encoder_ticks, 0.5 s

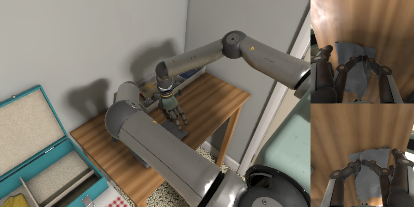R joints 99 7 -130 63 -65 33 -33, 597 -113 49, -19 -1 -98, -98 -1 19, 0, tips 0 -11 144, 23 78 145, 0 6 144, -23 78 145. L joints 99 7 -130 63 -64 34 -32, 598 119 50, -19 -1 -98, 98 1 -19, 0, tips 0 9 146, 23 -77 145, 0 -5 148, -23 -87 141. Torso joints 704. Base. Camera 96 459 886, 53 -49 -69, -70 -71 -3
3174,2123,574,2768,1312,2428,1670,0,0,-11,144,23,78,145,0,6,144,-23,78,145,3176,2133,569,2770,1318,2436,1679,0,0,9,146,23,-77,145,0,-5,148,-23,-87,141,704,0,0,2048

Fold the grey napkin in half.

3157,2125,599,2748,1285,2410,1647,0,0,-3,140,23,77,145,0,-4,140,-23,78,145,3162,2128,587,2746,1291,2426,1657,0,0,-5,140,23,-77,146,0,15,137,-23,-89,140,703,0,0,2048
